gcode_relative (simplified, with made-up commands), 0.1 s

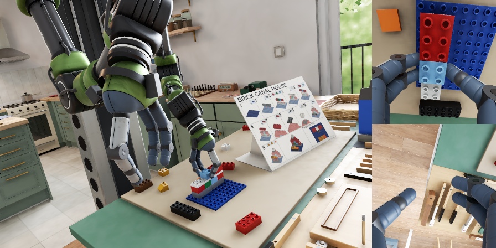R 600 -320 316, 0 0 -100, -33 94 0, 45, tips 0 -32 145, 12 30 146, -12 31 146. L 357 59 79, -3 0 -100, 100 -4 -3, 26, tips 0 20 144, 12 -23 146, -12 -23 146. Base. Camera 921 -531 467, -70 67 -25, 71 68 -17

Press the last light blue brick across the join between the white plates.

T2 G91 G1 X0.4 Y-0.1 Z0.2 A0.0 B0.0 C0.0 S28.8
T2 M100 (thumb) 0.0 1.9 0.1
T2 M100 (index) 0.0 -1.8 -0.2
T2 M100 (middle) 0.0 -1.8 -0.3
